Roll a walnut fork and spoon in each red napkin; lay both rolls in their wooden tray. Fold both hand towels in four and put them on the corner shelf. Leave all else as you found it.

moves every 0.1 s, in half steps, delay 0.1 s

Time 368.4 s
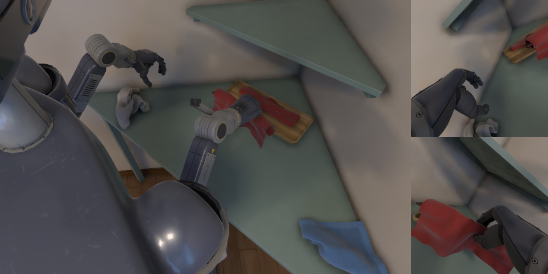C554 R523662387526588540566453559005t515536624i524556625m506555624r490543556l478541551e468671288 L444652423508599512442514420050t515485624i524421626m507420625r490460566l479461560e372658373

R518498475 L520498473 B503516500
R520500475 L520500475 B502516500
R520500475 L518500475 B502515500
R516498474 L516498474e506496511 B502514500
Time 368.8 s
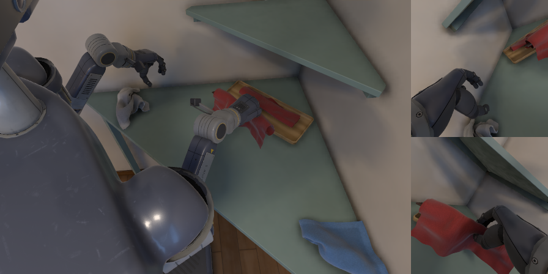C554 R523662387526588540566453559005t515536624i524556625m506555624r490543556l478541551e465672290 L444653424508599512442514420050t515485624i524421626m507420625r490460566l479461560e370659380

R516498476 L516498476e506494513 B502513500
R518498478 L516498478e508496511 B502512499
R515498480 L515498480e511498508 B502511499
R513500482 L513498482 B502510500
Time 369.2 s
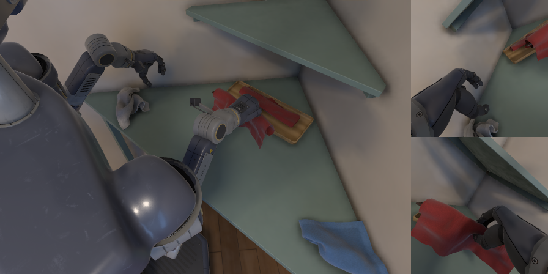C554 R523662387527588540566453559005t515536624i524556625m506555624r490543556l478541551e464673292 L444652424508599512442514420050t515485624i524421626m507420625r490460566l479461560e368659386

R511500483 L513500484 B502509500
R510498485 L510498485 B502508500
R508498487 L508498487 B501507500
R508500489 L506498489 B501506500
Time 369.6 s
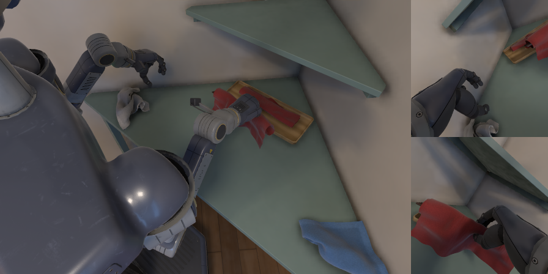C554 R523662387526588540566453559005t515536624i524556625m506555624r490543556l478541551e463673293 L444652424508599512441514420050t515485624i524421626m507420625r490460566l479461560e368659391

R506500491 L506498491 B500504500
R503498492 L503498492 B500503500
hold
hold
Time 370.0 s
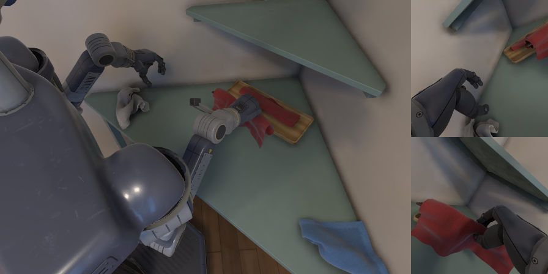C554 R523662387526588540566453559005t515536624i524556625m506555624r490543556l478541551e462674294 L444652424508599512442514420050t515485624i524421626m507420625r490460566l479461560e367659393

hold
hold
R496496489
R491492482
R491490478e500502486
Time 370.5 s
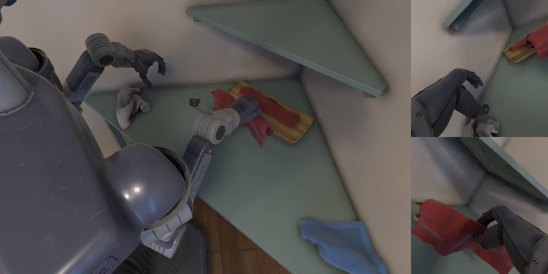C554 R522662386526588540566453559005t515536624i524556625m506555624r490543556l478541551e462674293 L444652424508599512441514420050t515485624i524421626m507420625r490460566l479461560e367659393

R491490478e500500488
R489490480e504502485
R491490480e507502483
R491490478e509502483
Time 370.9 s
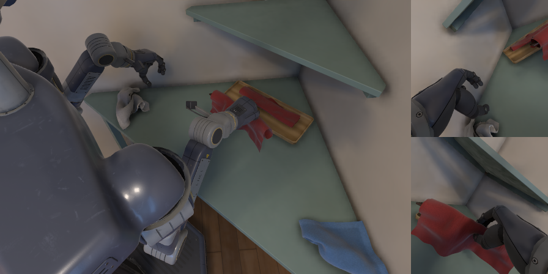C554 R520660382526588540566453559005t515536624i524556625m506555624r490543556l478541551e463674289 L444652424508599512441514420050t515485624i524421626m507420625r490460566l479461560e367659393

R491490480e509502483
R494494487e506500491
Re500500498
hold
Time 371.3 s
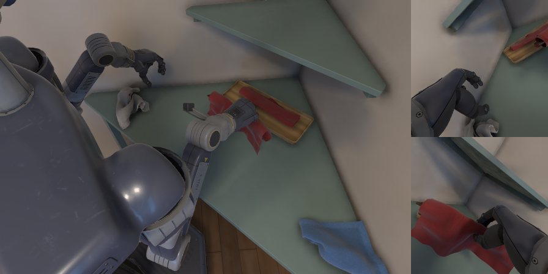C554 R519658379527588540566453559005t515536624i524556625m506555624r490543556l478541551e465674286 L444652424508599512441514420050t515485624i524421626m507420625r490460566l479461560e367659393

hold
hold
hold
R498500498
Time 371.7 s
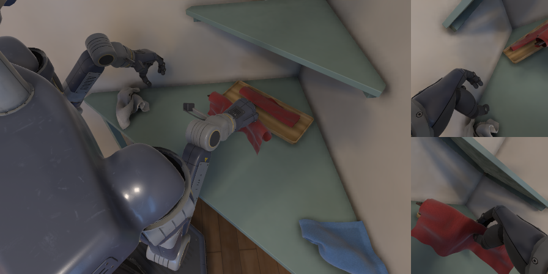C554 R519658379526588540566453559005t515536624i524556625m506555624r490543556l478541551e465674286 L444652424508599512441514420050t515485624i524421626m507420625r490460566l479461560e367659393

hold
hold
hold
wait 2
R503500494
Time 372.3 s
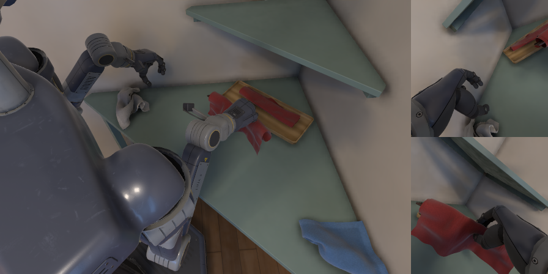C554 R519658379526588540566453559005t515536624i524556625m506555624r490543556l478541551e465674285 L444652424508599512441514420050t515485624i524421626m507420625r490460566l479461560e367659393

R515500482
R527498470
R534498465
R534498465
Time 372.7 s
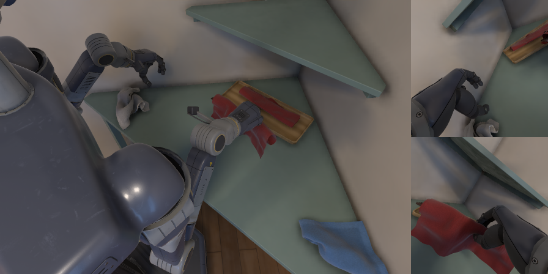C554 R523658375526588540566453559005t515536624i524556625m506555624r490543556l478541551e468675283 L444652424508599512441514420050t515485624i524421626m507420625r490460566l479461560e367659393

R529500470e533498469
R524500475
R517498482
R512498488e516498488
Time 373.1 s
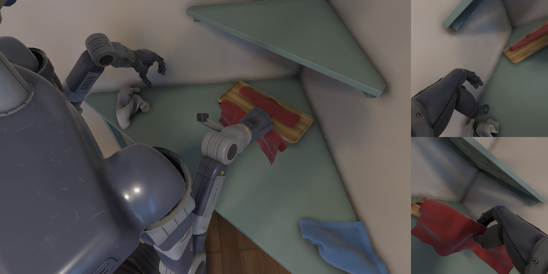C554 R529659370526588540566453559005t515536624i524556625m506555624r490543556l478541551e474674276 L444652424508599512441514420050t515485624i524421626m507420625r490460566l479461560e367659393

R509496497e505500509
R505500505498500502500
R507510509495500503500
R514506516e568492492
